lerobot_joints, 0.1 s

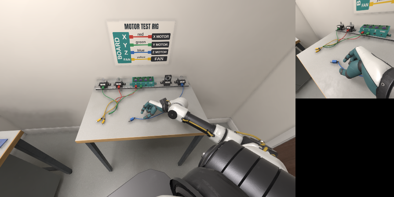R joints -15 50 118 65 -37 39, 430 -278 52, 13 71 -70, 98 -18 0, 14, tips 15 27 125, 15 67 125, 7 44 74, -10 40 66, -21 39 60. Torso joints 349. Base. Head -34 45. Camera 74 -51 631, 56 -40 -72, -56 -83 2
{"j1.pos": -14.6, "j2.pos": 50.3, "j3.pos": 117.6, "j4.pos": 64.5, "j5.pos": -37.4, "j6.pos": 38.9, "grip.pos": 14, "thumb_x.pos": 15.0, "thumb_y.pos": 26.6, "thumb_z.pos": 124.6, "index_x.pos": 15.0, "index_y.pos": 67.0, "index_z.pos": 125.2, "middle_x.pos": 6.7, "middle_y.pos": 43.8, "middle_z.pos": 73.7, "ring_x.pos": -10.2, "ring_y.pos": 40.3, "ring_z.pos": 66.0, "little_x.pos": -21.1, "little_y.pos": 39.4, "little_z.pos": 59.6, "t1.pos": 349.3, "forward.pos": 0.0, "left.pos": 0.0, "turn_left.pos": 0.0, "pan.pos": -34.3, "tilt.pos": 44.5}

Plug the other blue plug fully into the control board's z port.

{"j1.pos": -10.0, "j2.pos": 45.1, "j3.pos": 115.6, "j4.pos": 65.8, "j5.pos": -43.6, "j6.pos": 33.4, "grip.pos": 14, "thumb_x.pos": 15.0, "thumb_y.pos": 27.0, "thumb_z.pos": 124.8, "index_x.pos": 14.9, "index_y.pos": 67.0, "index_z.pos": 125.2, "middle_x.pos": 6.6, "middle_y.pos": 43.6, "middle_z.pos": 73.8, "ring_x.pos": -10.3, "ring_y.pos": 40.3, "ring_z.pos": 65.9, "little_x.pos": -20.8, "little_y.pos": 39.4, "little_z.pos": 59.8, "t1.pos": 349.3, "forward.pos": 0.0, "left.pos": 0.0, "turn_left.pos": 0.0, "pan.pos": -34.3, "tilt.pos": 44.5}
